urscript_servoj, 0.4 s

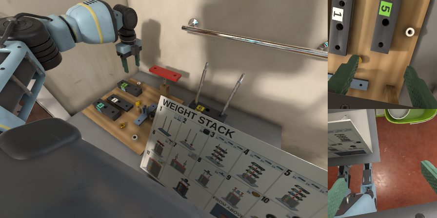R joints 148 67 -75 130 -47 114 -106, 280 -292 368, 0 0 -100, 0 -100 0, 110. L joints 128 45 -106 60 97 -90 -85, 616 441 189, 1 8 -100, 99 -14 0, 68. Torso joints 427. Base. Head 27 48. Camera 173 36 514, 60 30 -74, 45 -89 0
servoj([2.5825, 1.1752, -1.3096, 2.2641, -0.8249, 1.9884, -1.8534]) # right
rq_move(0) # right
servoj([2.2396, 0.7823, -1.8538, 1.0389, 1.6952, -1.5727, -1.4772]) # left
rq_move(98) # left
set_torso([0.427])
set_base([0.000, 0.000, 0.0000])
set_head([0.4710, 0.8386])

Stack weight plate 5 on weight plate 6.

servoj([2.5784, 1.1789, -1.3118, 2.2676, -0.8279, 1.9859, -1.8561]) # right
servoj([2.0744, 0.7817, -1.8304, 0.8039, 1.6754, -1.4520, -1.6946]) # left
set_torso([0.428])
set_base([0.000, 0.000, -0.0005])
set_head([0.4702, 0.8372])
